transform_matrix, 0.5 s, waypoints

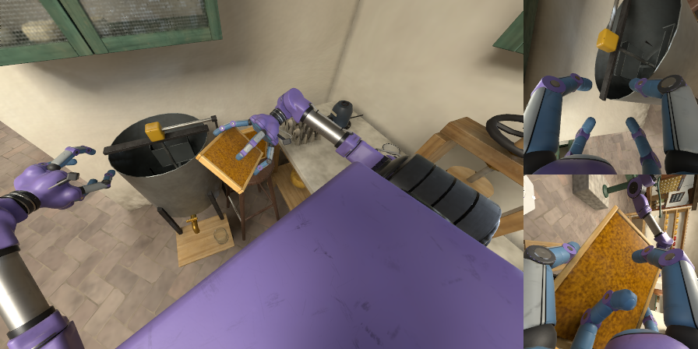R 478 -256 250, -1 90 -43, 77 28 58, 177, tips 0 -85 180, 64 0 179, -3 112 177, 26 -1 113. L 723 180 265, 72 -54 -43, -69 -65 -32, 97, tips 0 59 179, 58 0 179, 0 -58 179, -58 0 179. Camera 78 -46 721, 47 -37 -80, -62 -79 0
right matrix: -0.641 0.767 -0.007 0.478 0.322 0.278 0.905 -0.256 0.696 0.578 -0.426 0.250; gripper: 0.177; thumb: 0.000 -0.085 0.180; index: 0.064 0.000 0.179; middle: -0.003 0.112 0.177; ring: 0.026 -0.001 0.113
left matrix: 0.109 -0.687 0.719 0.723 -0.527 -0.653 -0.544 0.180 0.843 -0.320 -0.433 0.265; gripper: 0.097; thumb: 0.000 0.059 0.179; index: 0.058 0.000 0.179; middle: 0.000 -0.058 0.179; ring: -0.058 0.000 0.179

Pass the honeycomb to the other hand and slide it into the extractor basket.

right matrix: -0.352 0.859 0.373 0.580 0.252 -0.297 0.921 -0.138 0.901 0.418 -0.112 0.316; gripper: 0.162; thumb: 0.000 -0.061 0.180; index: 0.065 0.000 0.179; middle: -0.001 0.089 0.184
left matrix: 0.137 -0.836 0.531 0.747 -0.490 -0.523 -0.698 0.113 0.861 -0.164 -0.481 0.441; gripper: 0.099; index: 0.059 0.000 0.179; middle: 0.000 -0.059 0.179; ring: -0.059 0.000 0.179
